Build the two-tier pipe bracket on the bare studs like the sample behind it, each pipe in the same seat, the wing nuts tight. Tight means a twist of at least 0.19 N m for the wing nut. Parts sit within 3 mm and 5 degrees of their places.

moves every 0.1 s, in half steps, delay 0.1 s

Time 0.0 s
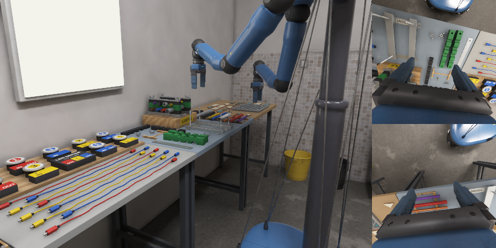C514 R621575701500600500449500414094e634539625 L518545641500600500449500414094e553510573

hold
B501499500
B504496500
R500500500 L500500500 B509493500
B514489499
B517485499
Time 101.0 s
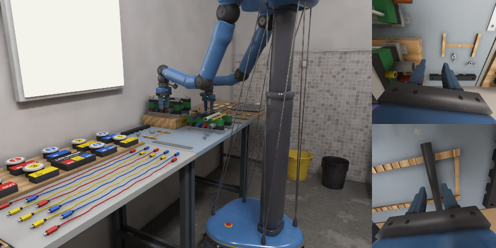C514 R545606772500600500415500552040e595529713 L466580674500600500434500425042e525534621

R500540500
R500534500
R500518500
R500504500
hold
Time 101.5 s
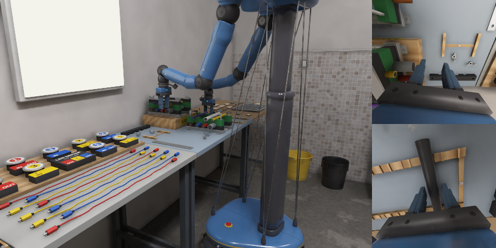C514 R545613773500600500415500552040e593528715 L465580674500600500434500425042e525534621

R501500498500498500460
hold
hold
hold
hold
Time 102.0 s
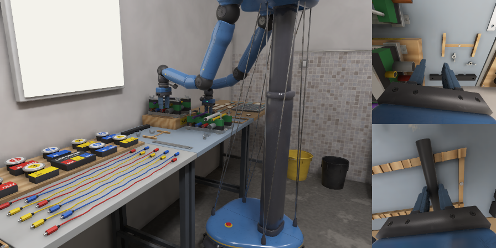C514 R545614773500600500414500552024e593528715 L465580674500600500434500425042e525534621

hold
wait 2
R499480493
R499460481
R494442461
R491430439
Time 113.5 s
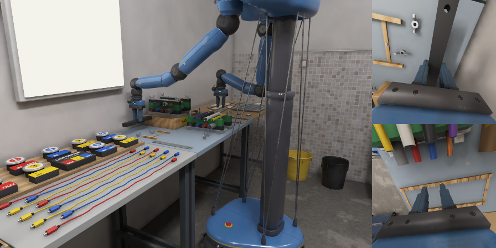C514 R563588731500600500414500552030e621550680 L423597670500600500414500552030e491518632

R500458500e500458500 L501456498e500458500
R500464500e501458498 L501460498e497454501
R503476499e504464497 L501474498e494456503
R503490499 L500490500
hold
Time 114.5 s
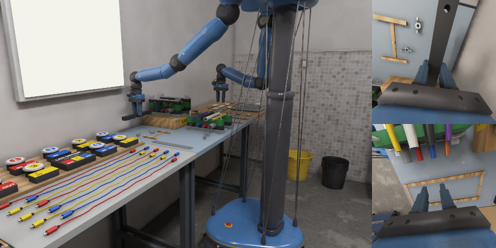C514 R563580731500600500414500552030e621541680 L424588670500600500415500553030e492510631

L545446501500518500500
L561438500500524500500
L580454501498532499500
L598480502498542499500
L609496503499546497500
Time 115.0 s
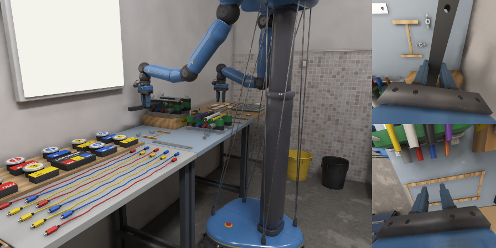C514 R563580731500600500414500552030e621541680 L443576670499600500433499574030e509526626

L609500503499546497500
L609502503500546500500
L609504503500546500500
L609504503499546497500
L609502503499546497500
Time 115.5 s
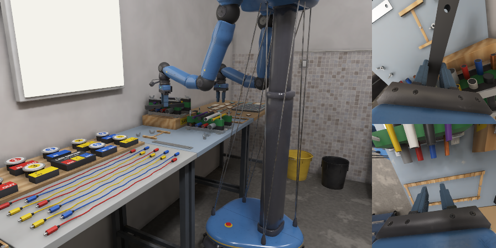C514 R563580731500600500414500552030e621541680 L473576671499600500471500596030e530536618

L609504503500546500500
L609504503500546500500
L609504503499544497500
L607504502499544497500
L606504504501546498500
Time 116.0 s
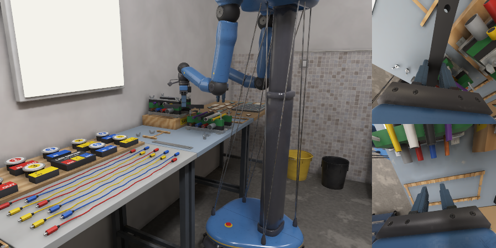C514 R563580731500600500414500552030e621541680 L503577672499600499513501599030e545540608

L608504505501546498500
L602506504501542498500
L594508502500540500500
L571514503498530499500
L542522502499518497500
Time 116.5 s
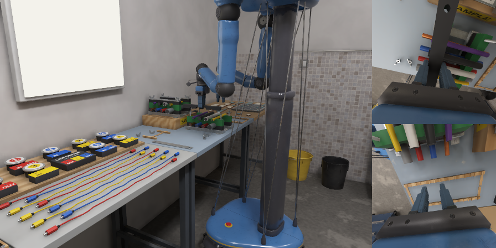C514 R563580731500600500414500552030e621541680 L528579673499600499549501587030e551541599

L519518503501508498500
L506506501
hold
hold
L499504502
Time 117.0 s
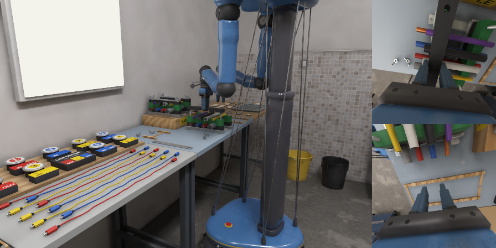C514 R563580731500600500414500552030e621541680 L531582673500600500552500585030e551541598

L499510502
L497518501
L498524499
L500534500
L500540500
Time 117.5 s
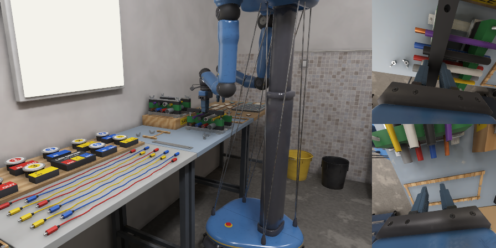C514 R563580731500600500414500552030e621541680 L530588673500600500552500585030e552541597

L501534498
L501522498500500500510
L500510500500500500504
hold
hold
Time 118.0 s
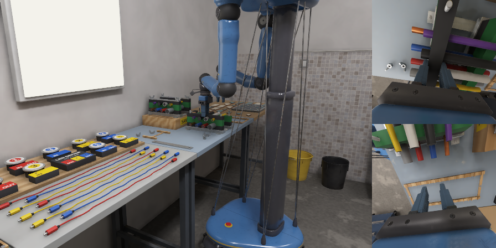C514 R563580731500600500414500552030e621541680 L530593673500600500552500585032e552541596

hold
hold
hold
hold
L501478498
L495458497500498500500
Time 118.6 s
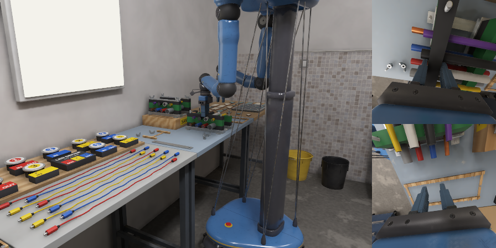C514 R563580731500600500414500552030e621541680 L530591673500600500552500585034e552541596

L467452490500496500500
L439454479500494500500
L418466471500492500500
L413478468500490500500
L431486473
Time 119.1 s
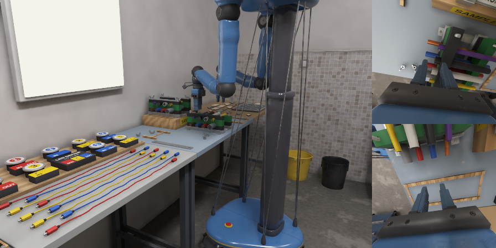C514 R563580731500600500414500552030e621541680 L514581667500600500546500589034e551541599

L453492482499496502500
L476496490
hold
L500500500500500500500
hold
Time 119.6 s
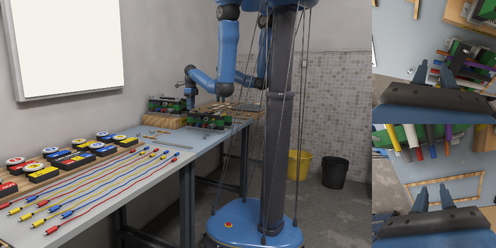C514 R563580731500600500414500552030e621541680 L507580664500600500545500589034e550541600

B500499501
B500497508
B500492520
B499486535
B499480548
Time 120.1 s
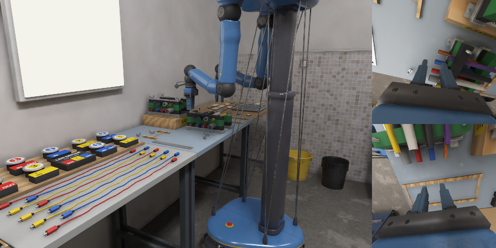C514 R559580731500600500411500547030e620541683 L507580661500600500540500592034e554541599

B499476558
B499473565
B500472570
B500472571
B500472569
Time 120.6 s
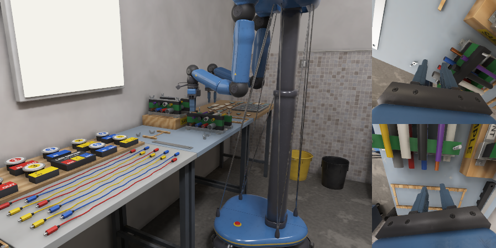C514 R543580729500600500403500523030e614541697 L511580648500600500515500599034e571541599

B499474565
B499477558
B499482547
B500487535
B500492521
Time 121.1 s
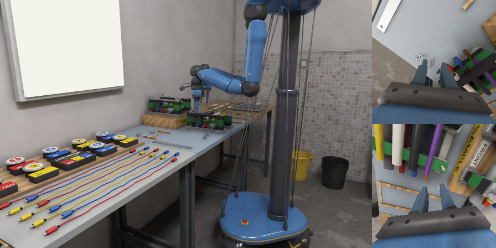C514 R531580724500600500400500503030e607541707 L516580638500600500495500600034e585541602

hold
L498500499
hold
hold
hold
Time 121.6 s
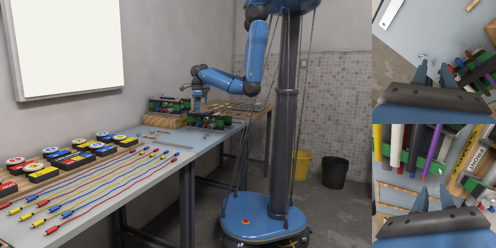C514 R530580723500600500400500502030e606541708 L516580637500600500494500600034e585541603

hold
hold
hold
hold
R494500520500506500514
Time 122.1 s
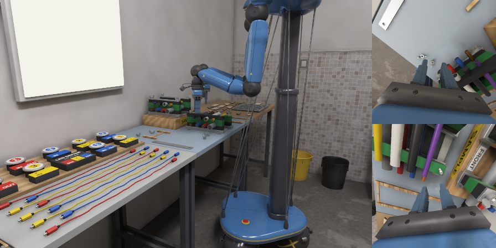C514 R530580723500600500400500502030e607541708 L516580637500600500494500600034e585541603

R488500541500514500500
R479502566500524500500
R472504587500530500500
R470504597500534500500
R468504596500536500500
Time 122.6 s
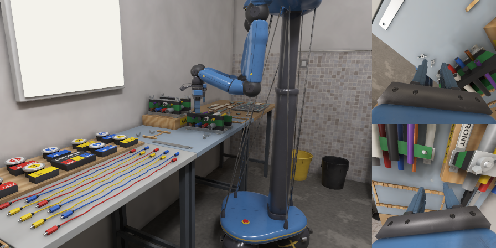C514 R524581742500600499403500525044e596540712 L516580637500600500494500600034e585541603

R470504597502536501500
R469502599502532501500
R469502599502528501500
R469502599501522498500
R469504599
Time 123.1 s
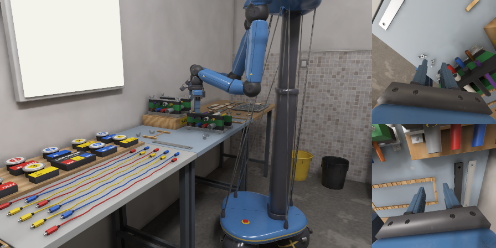C514 R516582769500600499414501551044e581535726 L516580637500600500494500600034e585541603

R470502597502504501500
R469502594
R472502589
R478502568
R486500544
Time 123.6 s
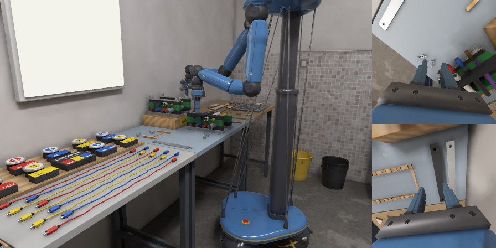C514 R508583793500600499415500553044e569524742 L516580637500600500494500600034e585541603

R492500523
hold
hold
hold
hold
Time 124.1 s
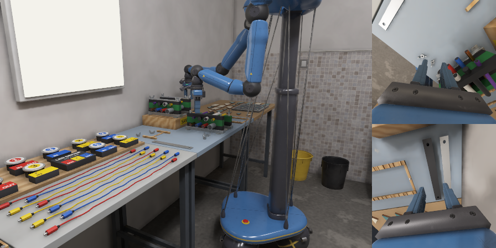C514 R507583796500600500415500552044e567522744 L516580637500600500494500600034e585541603

hold
R500502500 L500504500
R500514500e500514500 L500514500e500516500
R500530500e500532500 L500530500e500532500
R501542498e500542500 L500542500e500542500
R500550500e500542500 L500552500e503542499
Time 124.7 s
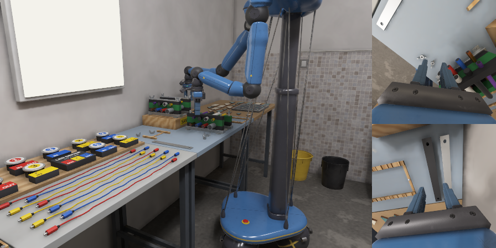C514 R507588796500600500415500552044e567528744 L516585637500600500494500600034e585547603

R500550500e500540500 L500550500e503542499
R500542500e500540500 L500540500e500540500
R500538500e500540500 L500538500e500540500
R500538500e500540500 L501538498e500540500
R500536500e500540500 L501538498e500540500
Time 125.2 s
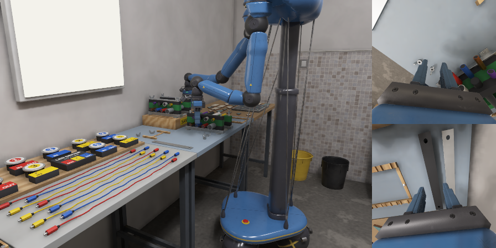C514 R507601796500600500415500552044e567539744 L516598637500600500494500600034e586558602

R500536500e500540500 L500536500e500540500
R500530500e500540500 L500530500e497540501
R500514500e500528500 L500514500e497528501
hold
hold
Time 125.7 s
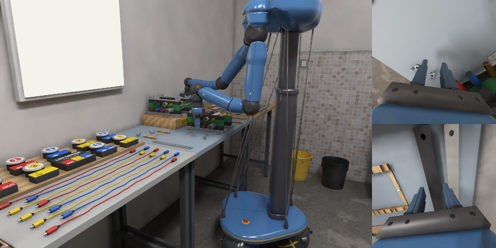C514 R507608796500600500415500552044e567547744 L516605637500600500494500600034e585566603

hold
hold
R500514500
R500528500
R501530498
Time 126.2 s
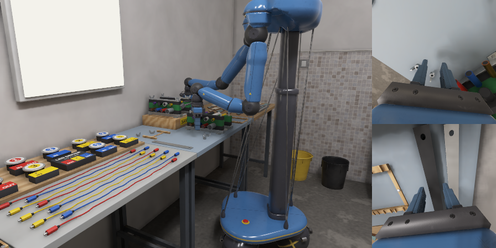C514 R507610796500600500415500552044e567547744 L516605637500600500494500600034e585566603

R501524498500498500500
R501514498
R500504500
hold
R500500500500500500460
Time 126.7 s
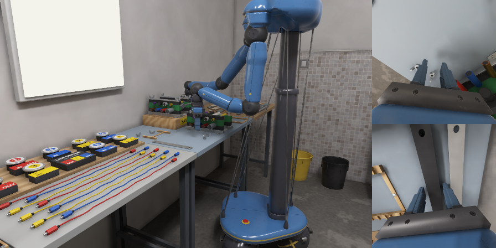C514 R507614796500600500414500552044e567547744 L516605637500600500494500600034e585566603

R500500500500500500460
R500500500500500500460
hold
hold
R500498500500500500469
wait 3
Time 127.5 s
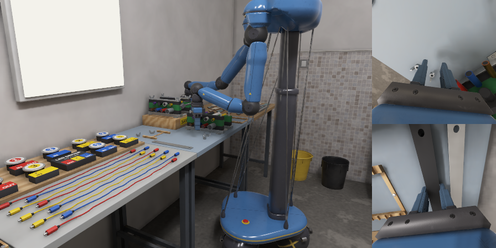C514 R507614796500600500414500552030e567547744 L516605637500600500494500600034e585566603

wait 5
R503498499
hold
hold
hold
R500496500 L500496500
R500484500e500484500 L500486500e500486500
R500468500e500468500 L500470500e500468500
